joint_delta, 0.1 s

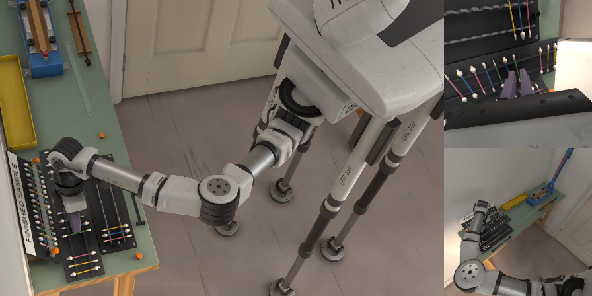R joints -21 101 99 85 93 96 136, 807 -136 844, 12 32 -94, 29 90 34, 10. Torso joints 549. Camera 1195 551 2441, -44 -34 -83, -77 62 15

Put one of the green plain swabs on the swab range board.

R498493507499507491501500
